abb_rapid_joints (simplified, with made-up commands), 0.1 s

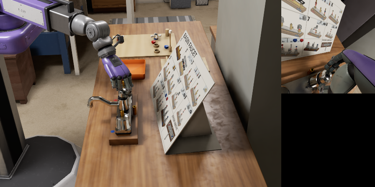R joints 32 87 87 -11 -52 17, 618 -366 133, -2 0 -100, 71 -71 -1, 41, tips 15 19 122, 24 75 123, 7 76 122, -8 31 76, -18 32 67. Torso joints 708. Camera 832 -1480 824, -11 84 -53, 99 11 -4
MoveAbsJ [31.7,86.8,87.0,-10.7,-51.8,16.8], v10, fine, tool0;
g_MoveTo 40.8;
Set_thumb [14.9,19.4,121.8];
Set_index [23.5,74.9,122.8];
Set_middle [6.6,75.5,122.5];
Set_ring [-8.2,30.6,75.5];
Set_little [-18.1,31.9,66.7];
Set_torso [707.6];

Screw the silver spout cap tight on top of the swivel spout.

MoveAbsJ [37.5,86.8,97.0,16.0,-53.1,-27.3], v1500, fine, tool0;
g_MoveTo 40.4;
Set_thumb [14.8,19.1,122.1];
Set_index [23.5,75.7,122.7];
Set_middle [5.8,75.8,122.3];
Set_ring [-8.3,31.2,76.7];
Set_little [-18.0,32.7,70.3];
